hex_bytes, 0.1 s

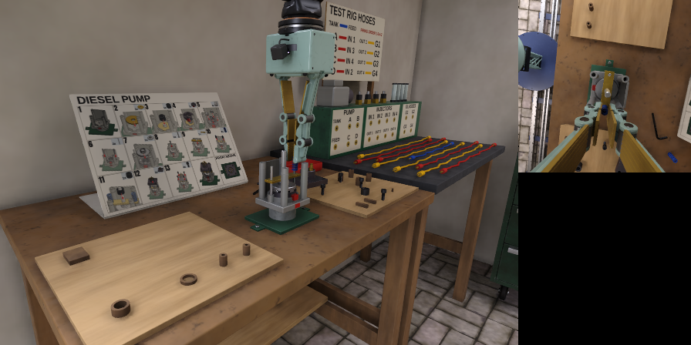R 81 142 708, 0 100 0, -69 0 72, 12. Camera 283, 0 26 97, 100 -1 0

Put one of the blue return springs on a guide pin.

8007FE817800800800F51
